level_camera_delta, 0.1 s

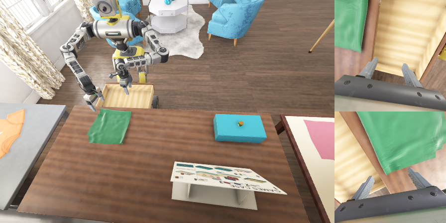R -529 801 636, -3 99 -10, -30 -11 -95, 93. L -328 786 757, -1 100 -8, 9 8 99, 67. Base. Camera 1674, -5 82 57, 100 6 0

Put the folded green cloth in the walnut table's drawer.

R500501500 L495506444499500501510 B500500500
